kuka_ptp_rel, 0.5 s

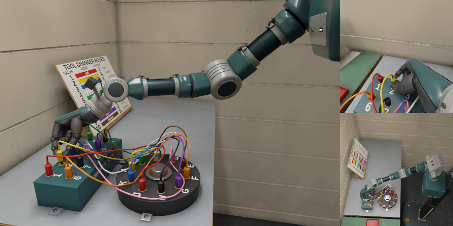R joints 43 1 -41 55 42 -40 31, 674 140 102, -5 59 -81, 99 11 2, 3, tips 16 34 125, 17 59 126, 7 45 63, -10 43 55, -22 42 51. Torso joints 869. Base. Camera 223 578 404, 31 -90 -32, -95 -32 1

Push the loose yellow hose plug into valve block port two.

PTP_REL {A1 0.04, A2 -0.07, A3 0.12, A4 -0.70, A5 0.96, A6 0.30, A7 -0.77}
GRIP(0.0)
SET_thumb({thumb_x 1.3, thumb_y 13.7, thumb_z -7.7})
SET_index({index_x 2.4, index_y -13.1, index_z -7.7})
